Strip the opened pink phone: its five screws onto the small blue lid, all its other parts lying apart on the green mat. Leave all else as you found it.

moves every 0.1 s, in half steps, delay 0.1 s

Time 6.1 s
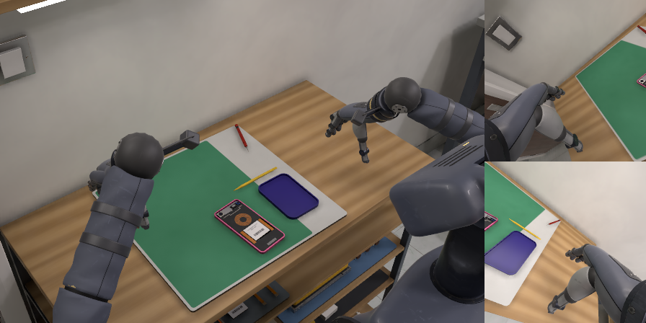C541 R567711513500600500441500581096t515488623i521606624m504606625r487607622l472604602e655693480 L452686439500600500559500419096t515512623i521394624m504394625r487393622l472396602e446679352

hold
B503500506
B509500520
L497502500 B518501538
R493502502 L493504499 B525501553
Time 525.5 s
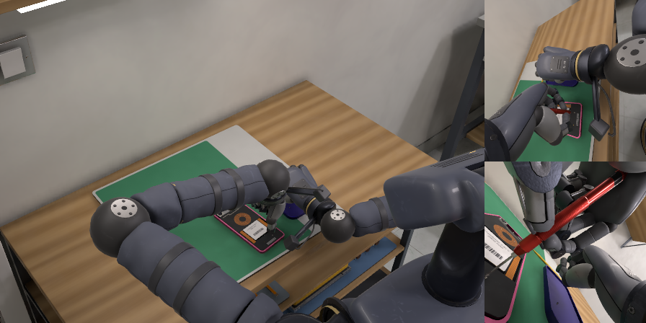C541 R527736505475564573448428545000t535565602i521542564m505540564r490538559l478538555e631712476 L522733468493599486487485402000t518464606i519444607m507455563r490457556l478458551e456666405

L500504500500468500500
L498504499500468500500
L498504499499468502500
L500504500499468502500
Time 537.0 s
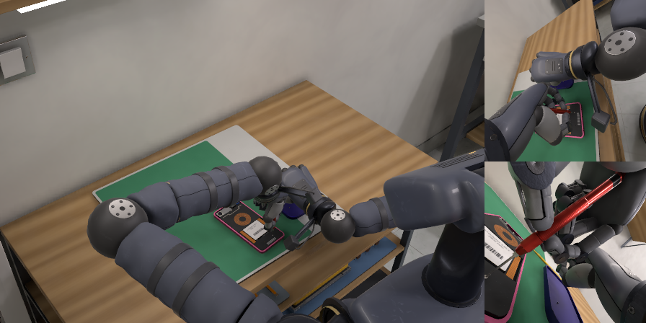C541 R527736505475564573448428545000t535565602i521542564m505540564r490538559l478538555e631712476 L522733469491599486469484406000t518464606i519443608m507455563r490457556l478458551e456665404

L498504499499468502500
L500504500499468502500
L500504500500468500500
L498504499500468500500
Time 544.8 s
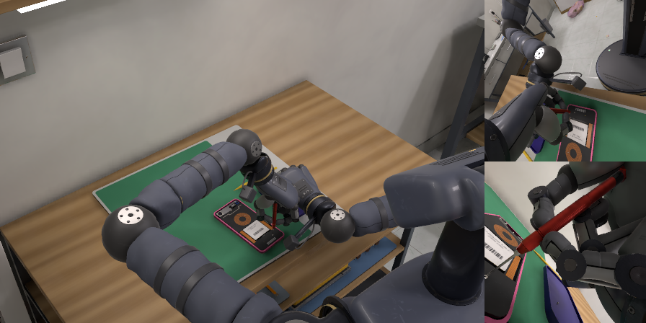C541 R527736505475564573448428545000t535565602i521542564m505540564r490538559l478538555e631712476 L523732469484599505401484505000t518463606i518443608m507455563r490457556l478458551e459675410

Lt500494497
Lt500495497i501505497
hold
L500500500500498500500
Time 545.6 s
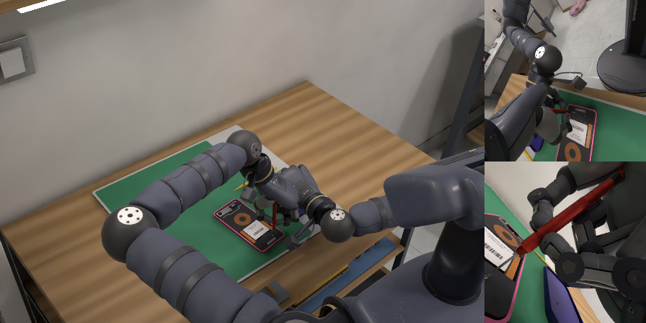C541 R527736505475564573448428545000t535565602i521542564m505540564r490538559l478538555e631712476 L523733470484599505401484503000t517464607i518443608m507455563r490457556l478458551e458675410

L498502499500492500500
L499502502500490500500
L499502502500490500500
L497504500500488500500
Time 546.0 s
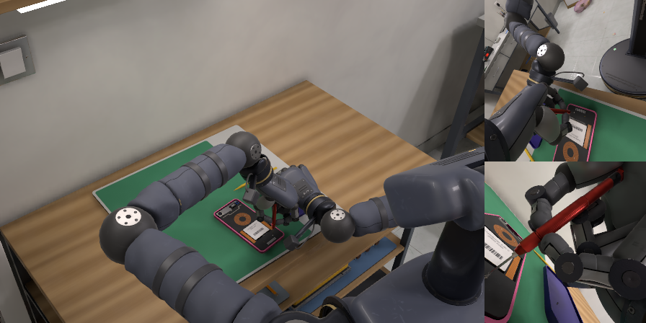C541 R527736505475564573448428545000t535565602i521542564m505540564r490538559l478538555e631712476 L523733470484599504401484497000t517464607i519443607m507455563r490457556l478458551e458675409

L498504499500486500500
L498504499500484500500t501494497
L500500500500482500500i501504498
L500500500500478500500e495484491
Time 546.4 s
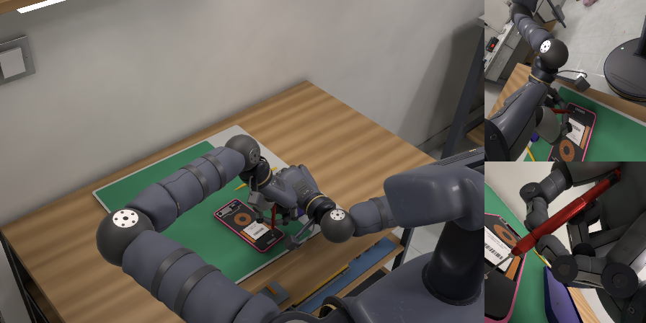C541 R527736505475564573448428545000t535565602i521542564m505540564r490538559l478538555e631712476 L522733469484599502402484487000t517464606i519443607m507455563r490457556l478458551e457675408

L500500500500474500500
L500498500500472500500
L500500500500472500500
L500500500500474500500
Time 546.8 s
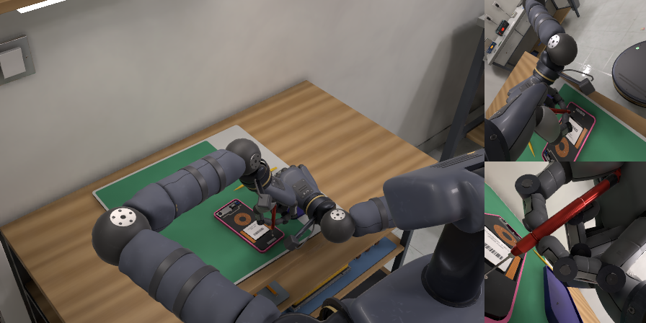C541 R527736505475564573448428545000t535565602i521542564m505540564r490538559l478538555e631712476 L522733469483599499406484469000t517464607i519443607m507455563r490457556l478458551e456672406

L500500500500474500500
L498500499500472500500
L498500499502474501500
L500500500500480500500
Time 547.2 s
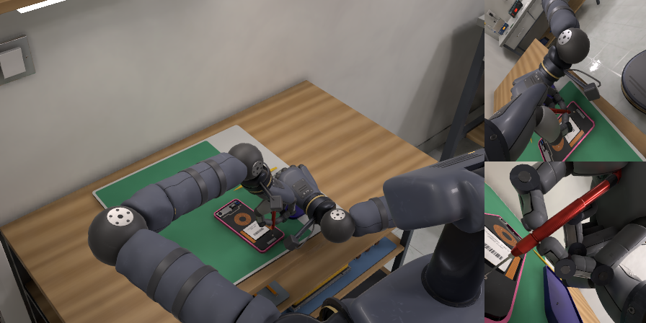C541 R527736505475564573448428545000t535565602i521542564m505540564r490538559l478538555e631712476 L522733469484599495415484450000t517464607i519443607m507455563r490457556l478458551e455670404

L500500500500486500500
hold
L500500500500498500500
hold
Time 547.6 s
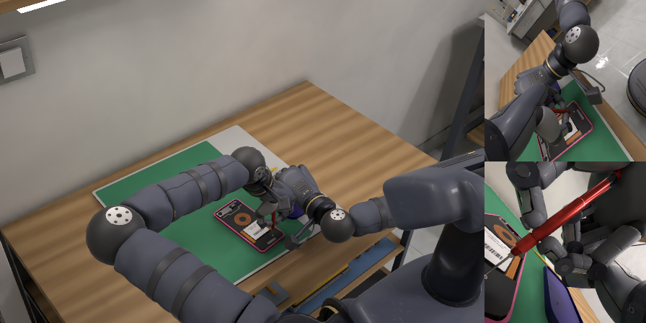C541 R527736505475564573448428545000t535565602i521542564m505540564r490538559l478538555e631712476 L522733469484599494421484441000t517464607i519443607m507455563r490457556l478458551e455669404

hold
hold
L500496500
L500492500500502500500
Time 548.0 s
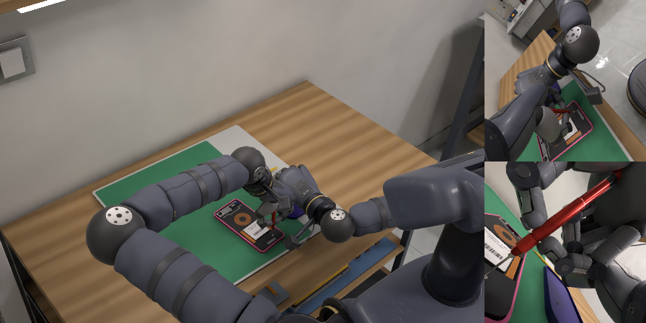C541 R527736505475564573448428545000t535565602i521542564m505540564r490538559l478538555e631712476 L522733469484599493421484441000t517464607i519443607m507455563r490457556l478458551e455669404

L503490500502514501500
L503492500502530501500
L503496500499550502500e507512514
L503498500499566502500
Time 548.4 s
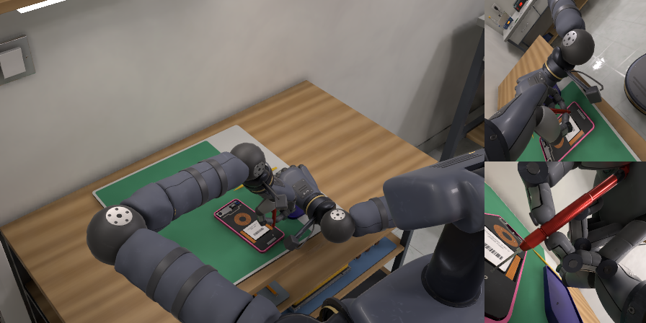C541 R527736505475564573448428545000t535565602i521542564m505540564r490538559l478538555e631712476 L522731469483598496413483454000t517464607i519443607m507455563r490457556l478458551e455670405

L503498500500570500500
L503498500501566498500
L501500498500550500500i500504499e516510521
L501502498500534500500
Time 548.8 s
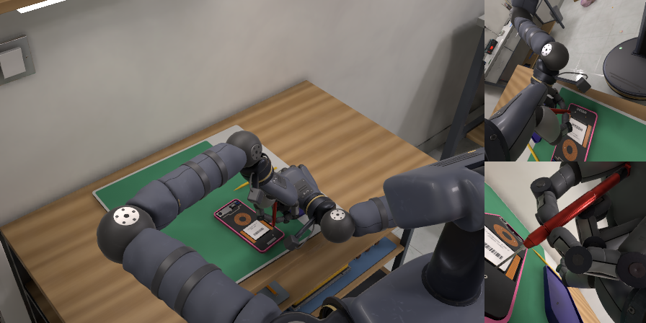C541 R527736505475564573448428545000t535565602i521542564m505540564r490538559l478538555e631712476 L523731470483598504401483496000t517464607i519443607m507455563r490457556l478458551e458674409

L500502500500518500500
L500504500
L500504500
L500502500500498500500
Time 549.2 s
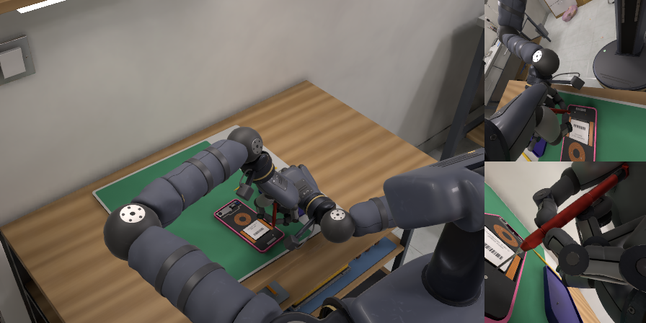C541 R527736505475564573448428545000t535565602i521542564m505540564r490538559l478538555e631712476 L523732470484598507402483512000t517464607i518443608m507455563r490457556l478458551e459675411

L500502500500494500500
L500502500500492500500
L500500500500492500500
L500500500500494500500
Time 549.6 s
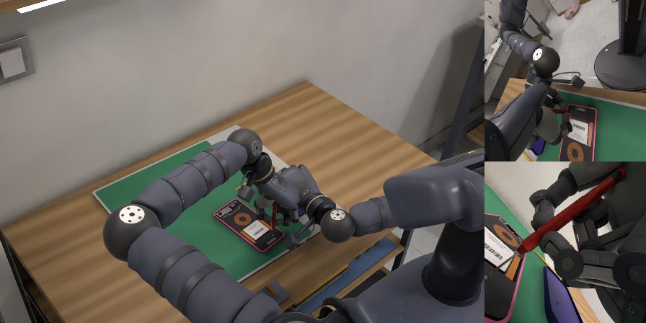C541 R527736505475564573448428545000t535565602i521542564m505540564r490538559l478538555e631712476 L523732470484599506402483509000t517464607i518443608m507455563r490457556l478458551e459675410

hold
L501500498500498500500
hold
hold
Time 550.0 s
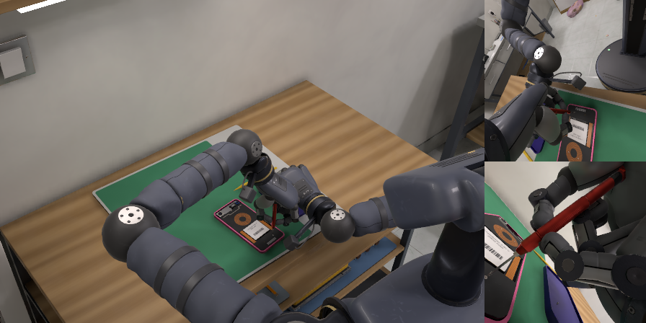C541 R527736505475564573448428545000t535565602i521542564m505540564r490538559l478538555e631712476 L523732470484599506402483506000t517464607i518443608m507455563r490457556l478458551e459675410

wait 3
L500498500500498500500
L501498498500496500500
L500500497502494501500
L498502499502494501500
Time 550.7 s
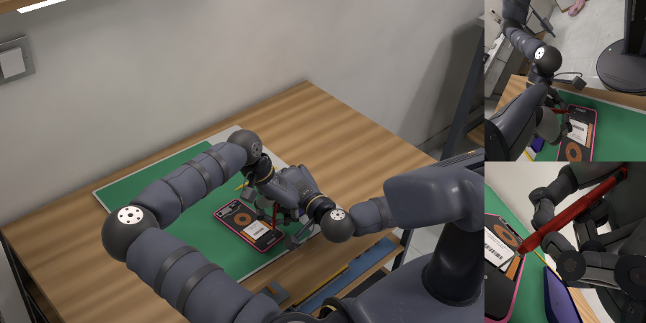C541 R527736505475564573448428545000t535565602i521542564m505540564r490538559l478538555e631712476 L523732469484599505401483504000t517464607i518443608m507455563r490457556l478458551e458675410

L500502500500492500500
L500502500498492499500
L500502500500490500500
L500502500500490500500
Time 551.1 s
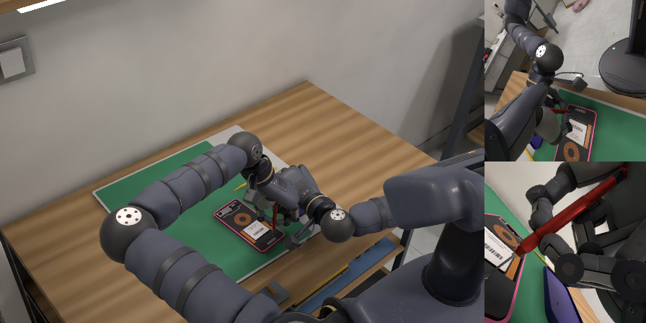C541 R527736505475564573448428545000t535565602i521542564m505540564r490538559l478538555e631712476 L523733469483598505401483498000t517464607i518443608m507455563r490457556l478458551e458675409

L498504499500488500500
L499504502500486500500t502493496
L499504502500484500500i501505497e497490495
L498504499500484500500t501492496
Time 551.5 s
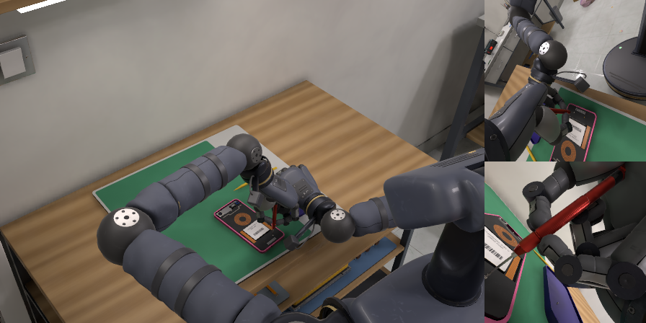C541 R527736505475564573448428545000t535565602i521542564m505540564r490538559l478538555e631712476 L523733469483598503402483489000t517464606i518443608m507455563r490457556l478458551e457674408

L498504499500480500500
L499504502500476500500
L500504500500476500500
L498504499500476500500
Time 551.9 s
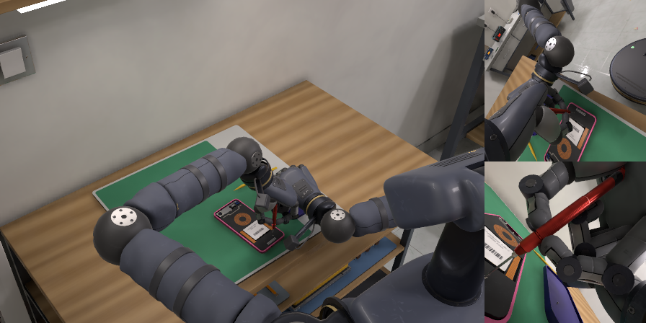C541 R527736505475564573448428545000t535565602i521542564m505540564r490538559l478538555e631712476 L523733469483598500405483472000t518463606i518443608m507455563r490457556l478458551e456672406

L498502499500476500500
L500504500500476500500
L500504500500482500500
L500502500500488500500
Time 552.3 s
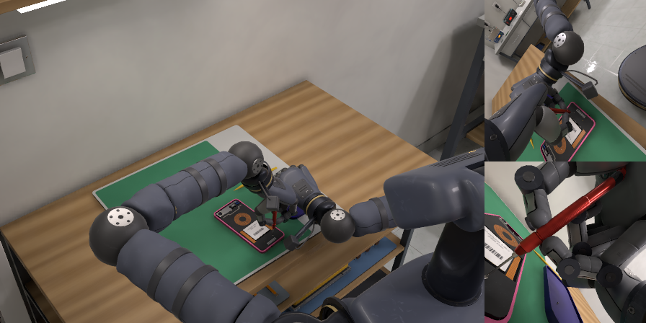C541 R527736505475564573448428545000t535565602i521542564m505540564r490538559l478538555e631712476 L522733469483599498411483458000t518463606i518443608m507455563r490457556l478458551e455671405

hold
hold
hold
hold
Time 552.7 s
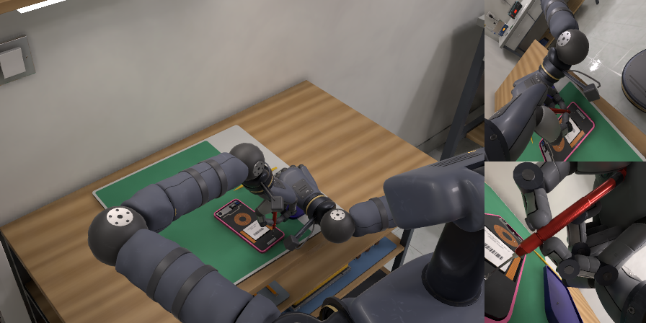C541 R527736505475564573448428545000t535565602i521542564m505540564r490538559l478538555e631712476 L522733469483599497413484453000t518463606i518443608m507455563r490457556l478458551e455670405

L500504500499494502500e500488497
L498504499499486502500
L498502499500480500500
L497502500500476500500
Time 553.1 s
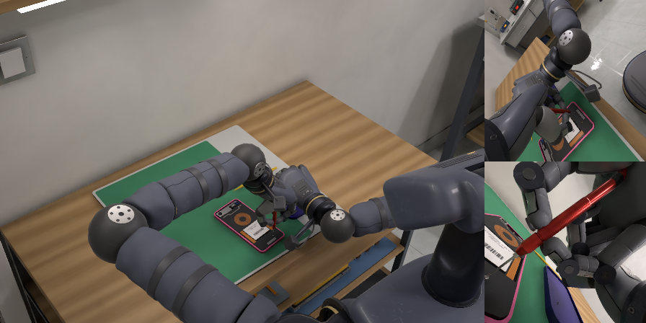C541 R527736505475564573448428545000t535565602i521542564m505540564r490538559l478538555e631712476 L522733469483598495416483449000t518463606i518443608m507455563r490457556l478458551e455668404

L497504500500472500500
L500504500500472500500
L500502500500472500500
L500502500500472500500
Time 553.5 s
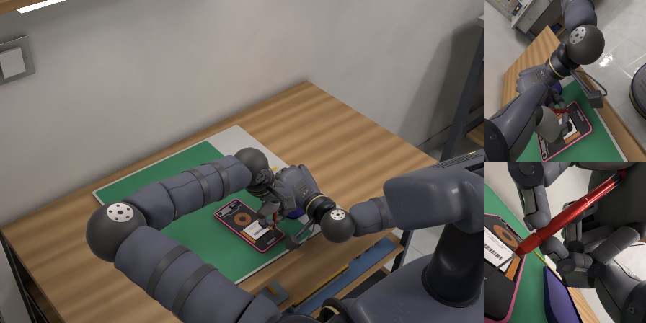C541 R527736505475564573448428545000t535565602i521542564m505540564r490538559l478538555e631712476 L522733469484598492427483433000t518463606i518443608m507455563r490457556l478458551e455666403

L500502500500472500500
L500502500500472500500
L500502500500472500500e506488505
L500502500500472500500
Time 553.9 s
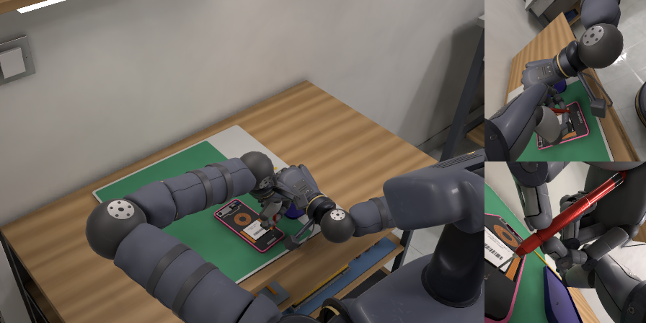C541 R527736505475564573448428545000t535565602i521542564m505540564r490538559l478538555e631712476 L522733469487598489443483419000t518463606i518443608m507455563r490457556l478458551e455665403

L500502500500472500500
L498502499500472500500t501494497
L498502499499472502500t501493496i501506497
L498502499499472502500
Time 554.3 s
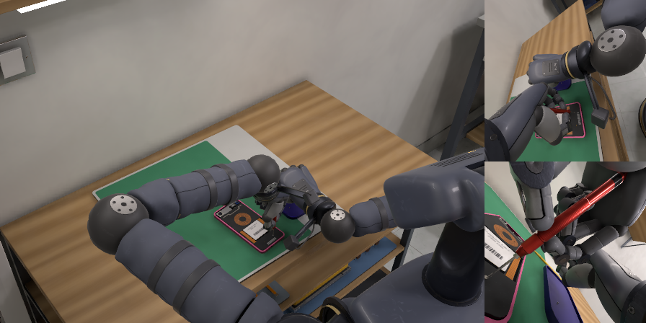C541 R527736505475564573448428545000t535565602i521542564m505540564r490538559l478538555e631712476 L522733469489599487461484409000t518463606i518443608m507455563r490457556l478458551e456663404

L498502499500472500500e509490508
L498502499500472500500
L498502499499472502500
L500502500499472502500
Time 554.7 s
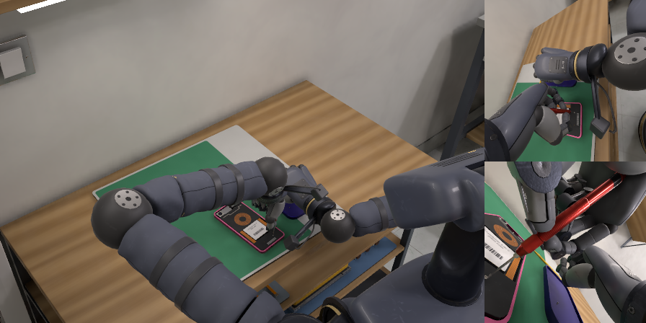C541 R527736505475564573448428545000t535565602i521542564m505540564r490538559l478538555e631712476 L522733469493599485481483403000t518463606i518443608m507455563r490457556l478458551e458661406

L500502500500478500500
L500502500500486500500
Lt500494497i501505497
Lt500495498i501504498
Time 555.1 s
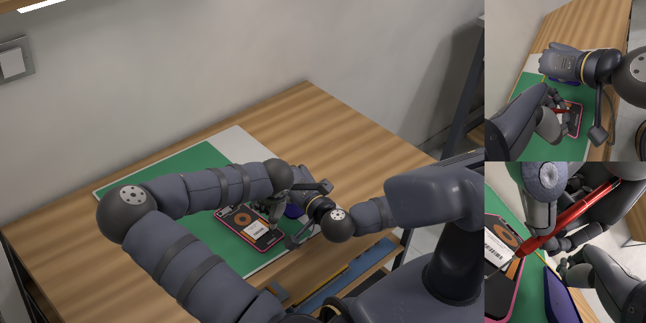C541 R527736505475564573448428545000t535565602i521542564m505540564r490538559l478538555e631712476 L522733469495598483498483401000t518463606i518443608m507455563r490457556l478458551e459660407

hold
hold
hold
L500496500t500494497i501505497
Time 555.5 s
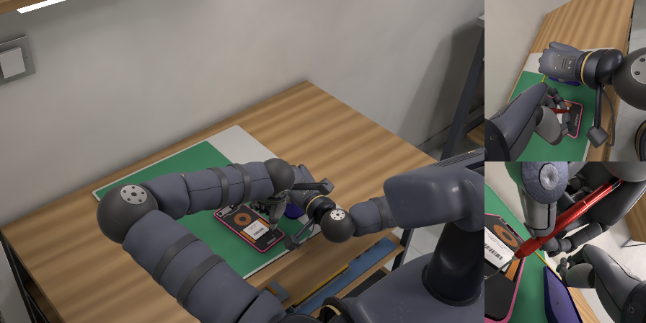C541 R527736505475564573448428545000t535565602i521542564m505540564r490538559l478538555e631712476 L522733469495598483498483401000t518463606i519443608m507455563r490457556l478458551e459660407

L500492500500502500500
L500492500501512498500
L501494498501526498500
L501496498501546498500
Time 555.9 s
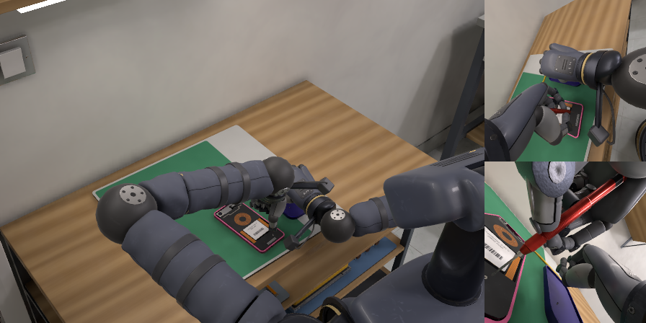C541 R527736505475564573448428545000t535565602i521542564m505540564r490538559l478538555e631712476 L522732469494599484492483402000t518463606i519443608m507455563r490457556l478458551e458661406

L502496501500562500500e486506483
L502496501500574500500
L502498501500582500500t501493496i501506497
L502500501500586500500t501492496i501507497
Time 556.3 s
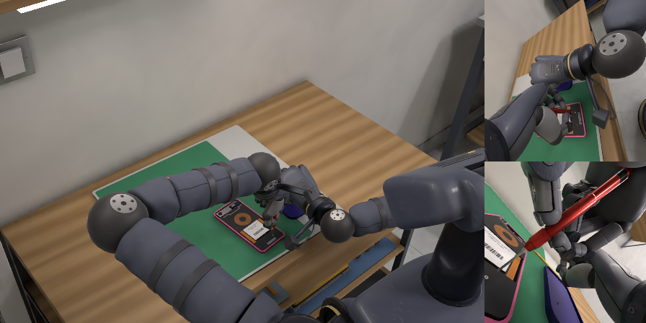C541 R527736505475564573448428545000t535565602i521542564m505540564r490538559l478538555e631712476 L522731469488599487453483413000t518463606i519443608m507455563r490457556l478458551e456662403

L502500501500586500500t501491495i501508496
L503500500500586500500
L503500500500586500500i501507496e512530523
L503500500500578500500
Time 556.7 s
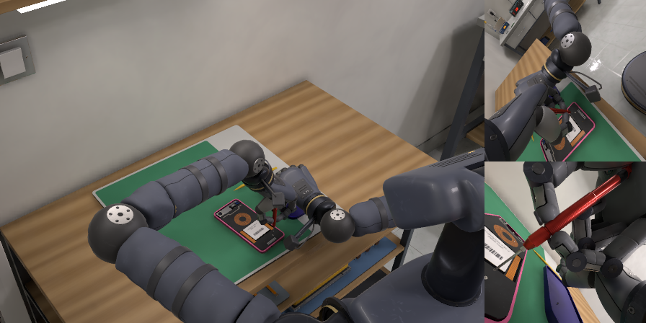C541 R527736505475564573448428545000t535565602i521542564m505540564r490538559l478538555e631712476 L522731469483598496411483458000t518463606i518443608m507455563r490457556l478458551e455670405

L503500500500564500500
L501500498500546500500t500493496i501506497
L501502498500532500500t500494497i501505497
L500502500500516500500
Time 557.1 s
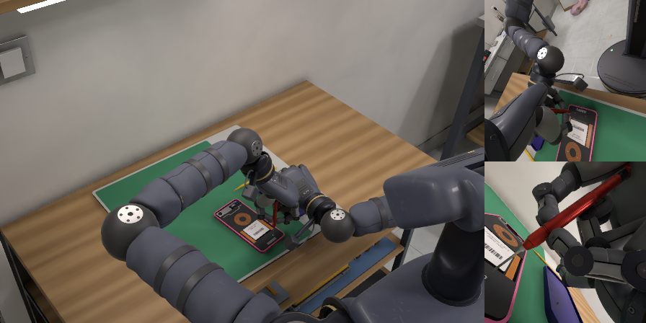C541 R527736505475564573448428545000t535565602i521542564m505540564r490538559l478538555e631712476 L523731469484599504402483505000t518463606i518443608m507455563r490457556l478458551e459674410

L500504500500506500500
L498502499500500500500
L500502500500496500500
L500500500500494500500e497490495
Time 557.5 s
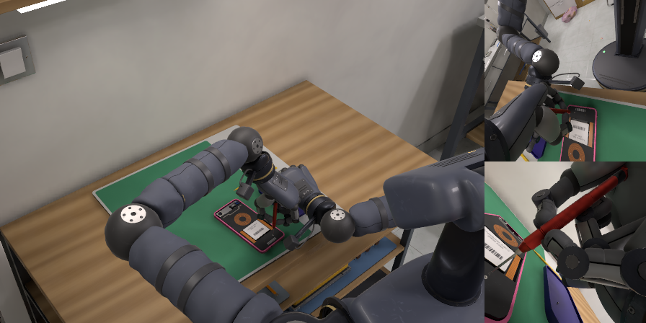C541 R527736505475564573448428545000t535565602i521542564m505540564r490538559l478538555e631712476 L523732469484599506402484512000t517463606i518443608m507455563r490457556l478458551e459676411

L500500500500494500500
L500500500500492500500
L500500500500494500500
L500500500500496500500
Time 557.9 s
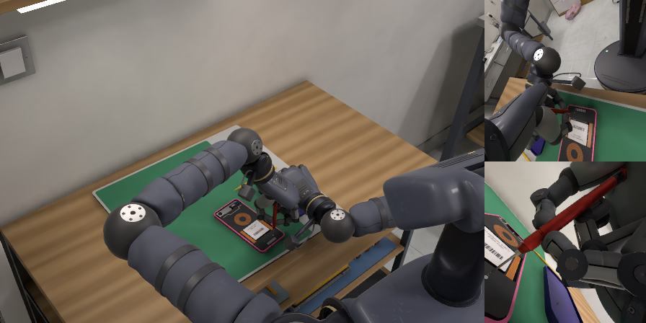C541 R527736505475564573448428545000t535565602i521542564m505540564r490538559l478538555e631712476 L523732469484599505402484508000t517463606i518443608m507455563r490457556l478458551e459674411

L500500500
L500500500502498501500
hold
hold
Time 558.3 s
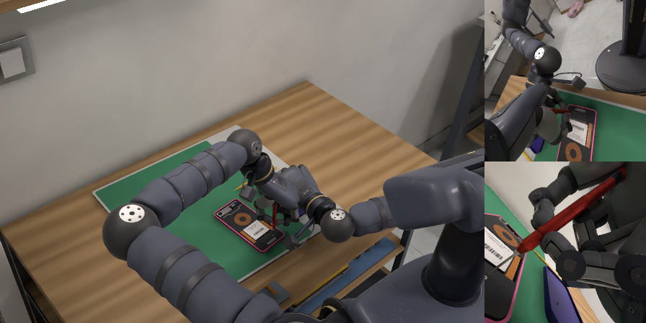C541 R527736505475564573448428545000t535565602i521542564m505540564r490538559l478538555e631712476 L523732469484599505402483505000t517463606i518443608m507455563r490457556l478458551e459674410

hold
hold
L500500500500498500500
L499500502500496500500
L499500502500496500500
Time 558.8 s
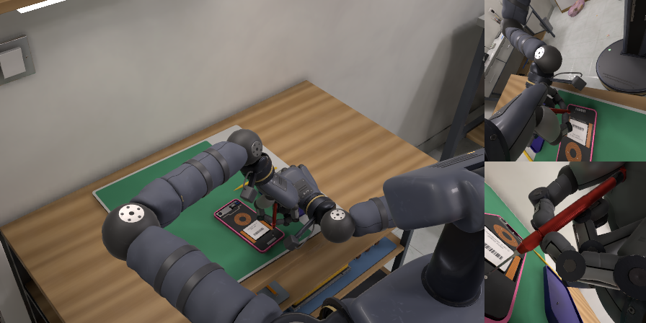C541 R527736505475564573448428545000t535565602i521542564m505540564r490538559l478538555e631712476 L523732470483599505402483504000t517463606i518443608m507455563r490457556l478458551e459674410

L500502500500494500500
L500502500500492500500
L500502500500492500500
L500502500500490500500
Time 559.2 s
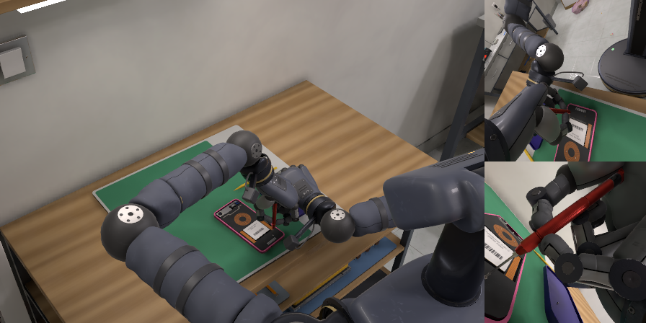C541 R527736505475564573448428545000t535565602i521542564m505540564r490538559l478538555e631712476 L523733470483599504401483499000t517463606i518443608m507455563r490457556l478458551e458674410

L498502499500488500500
L498502499500488500500
L500504500500488500500
L499504502500484500500t501493496i501506497
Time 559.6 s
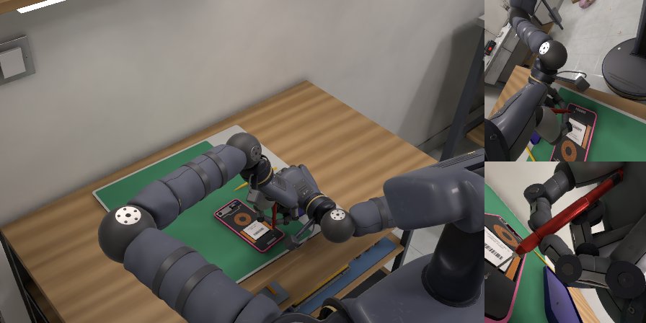C541 R527736505475564573448428545000t535565602i521542564m505540564r490538559l478538555e631712476 L523733470483599502402483491000t517463606i518443608m507455563r490457556l478458551e458674409

L497504500500482500500t501492496
L498504499500480500500t501491496i501507497
L498502499500478500500
L498502499500476500500e493486489
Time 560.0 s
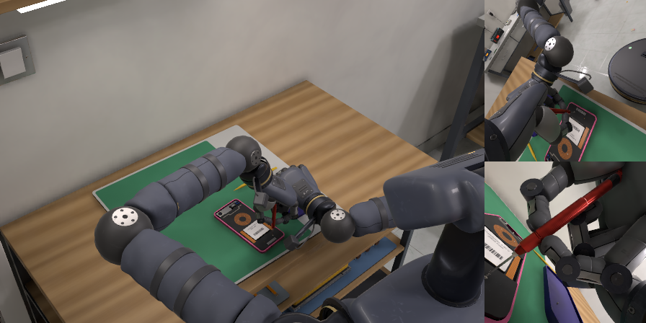C541 R527736505475564573448428545000t535565602i521542564m505540564r490538559l478538555e631712476 L522733470483599500404483477000t517463606i519443607m507455563r490457556l478458551e457673407

L498504499500476500500
L500504500500476500500
L500502500500476500500
L500500500500482500500t501494496i501505497m500500499
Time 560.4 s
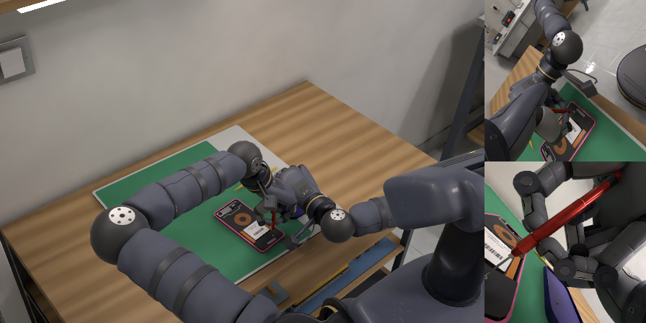C541 R527736505475564573448428545000t535565602i521542564m505540564r490538559l478538555e631712476 L522733469483599497410483460000t517463607i518443608m507455563r490457556l478458551e455671405

L500500500500488500500
hold
Lt501493497
hold
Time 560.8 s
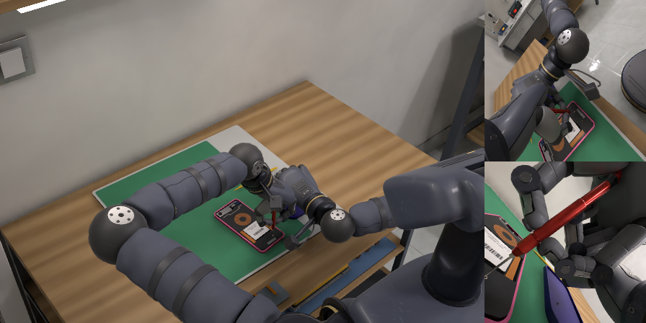C541 R527736505475564573448428545000t535565602i521542564m505540564r490538559l478538555e631712476 L522733469483599496413483453000t517464606i519443608m507455563r490457556l478458551e455670405

hold
L500496500
L500492500
L501490498502510501500
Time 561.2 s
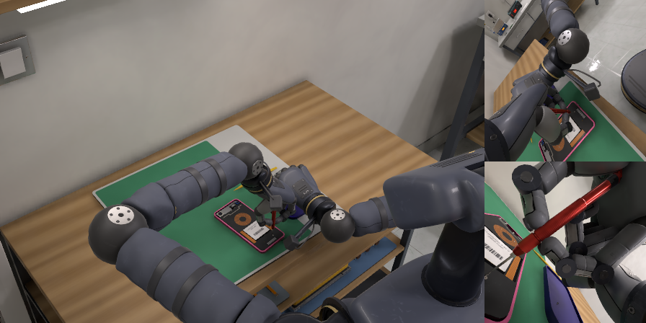C541 R527736505475564573448428545000t535565602i521542564m505540564r490538559l478538555e631712476 L522733469484599496413483453000t517464606i518443608m507455563r490457556l478458551e455669405

L503492497502524501500
L504496498502542501500
L503496500500554500500e512510517
L503496500500556500500
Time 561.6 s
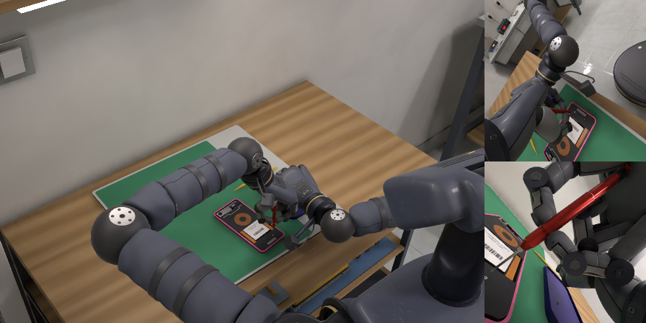C541 R527736505475564573448428545000t535565602i521542564m505540564r490538559l478538555e631712476 L522731469482598501405483474000t517464607i518443608m507455563r490457556l478458551e456671406

L503498500500552500500
L503502500500540500500
L500502500500528500500
L500502500499516502500
